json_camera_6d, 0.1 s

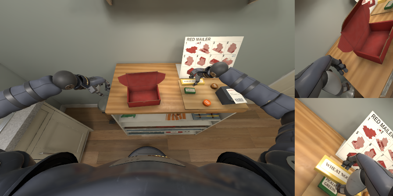R 317 -117 684, 0 54 84, -5 -84 53, 43, tips 15 17 124, 24 75 126, 6 75 125, -10 41 57, -21 41 52. L -256 -37 588, 0 54 84, -41 77 -49, 26, tips 15 -26 125, 24 -67 125, 6 -68 125, -10 -40 66, -22 -39 60. Base. Head 0 57. Camera 1496, 0 -54 -84
{"right": {"position": [0.317, -0.117, 0.684], "rotation": [-0.999, 0.041, -0.025, -0.048, -0.844, 0.535], "gripper": 0.043, "thumb": [0.015, 0.017, 0.124], "index": [0.024, 0.075, 0.126], "middle": [0.006, 0.075, 0.125], "ring": [-0.010, 0.041, 0.057], "little": [-0.021, 0.041, 0.052]}, "left": {"position": [-0.256, -0.037, 0.588], "rotation": [0.910, 0.348, -0.224, -0.414, 0.765, -0.493], "gripper": 0.026, "thumb": [0.015, -0.026, 0.125], "index": [0.024, -0.067, 0.125], "middle": [0.006, -0.068, 0.125], "ring": [-0.010, -0.040, 0.066], "little": [-0.022, -0.039, 0.060]}, "base": [0.000, 0.000, 0.000], "head": [-0.002, 0.998]}

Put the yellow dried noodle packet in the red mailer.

{"right": {"position": [0.272, -0.094, 0.666], "rotation": [-0.998, 0.057, -0.037, -0.068, -0.838, 0.542], "gripper": 0.029, "thumb": [0.016, 0.028, 0.123], "index": [0.023, 0.068, 0.125], "middle": [0.006, 0.069, 0.124], "ring": [-0.010, 0.041, 0.056], "little": [-0.021, 0.041, 0.052]}, "left": {"position": [-0.256, -0.037, 0.588], "rotation": [0.910, 0.348, -0.225, -0.414, 0.766, -0.492], "gripper": 0.026, "thumb": [0.015, -0.026, 0.125], "index": [0.024, -0.067, 0.125], "middle": [0.006, -0.067, 0.126], "ring": [-0.010, -0.040, 0.066], "little": [-0.021, -0.039, 0.060]}, "base": [0.000, 0.000, 0.000], "head": [-0.002, 0.997]}
